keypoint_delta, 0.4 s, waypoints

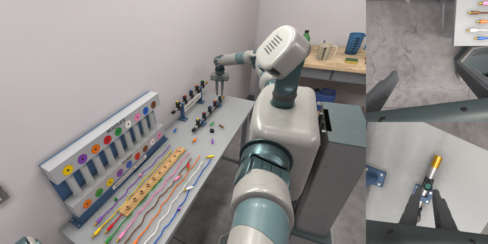R 215 785 1469, 0 100 0, 95 0 -32, 25. L -289 615 141, 0 100 0, 40 0 91, 128. Base. Camera 876, -5 57 82, 100 9 0

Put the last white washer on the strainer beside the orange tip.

R414483355501499500501499500 L500500499 B500500500
